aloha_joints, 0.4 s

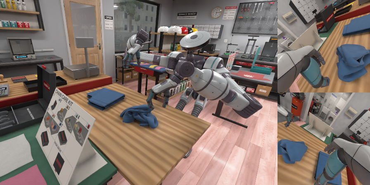R joints 132 62 -61 123 -101 99 -124, 646 -252 323, 0 0 -100, 100 0 0, 119, tips 21 -14 152, 30 130 154, 6 130 155. L joints 109 42 -52 100 73 -82 13, 815 143 184, -1 0 -100, -80 59 1, 52, tips 22 -22 153, 30 -94 154, 6 -95 154. Torso joints 284. Base. Camera 1432 557 572, -67 -63 -39, -69 72 5
[1.909, 0.740, -0.910, 1.742, 1.267, -1.432, 0.230, 0.44, 0.022, -0.022, 0.153, 0.030, -0.094, 0.154, 0.006, -0.095, 0.154, 2.306, 1.077, -1.066, 2.142, -1.769, 1.720, -2.156, 1.00, 0.021, -0.014, 0.152, 0.030, 0.130, 0.154, 0.006, 0.130, 0.155, 0.284, 0.000, 0.000, 0.000]

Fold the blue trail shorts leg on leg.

[1.859, 0.671, -0.934, 1.637, 1.290, -1.354, 0.041, 0.47, 0.022, -0.020, 0.153, 0.030, -0.096, 0.154, 0.006, -0.096, 0.154, 2.305, 1.078, -1.066, 2.142, -1.769, 1.718, -2.156, 1.00, 0.021, -0.014, 0.152, 0.030, 0.130, 0.154, 0.006, 0.130, 0.155, 0.285, 0.000, 0.000, 0.000]
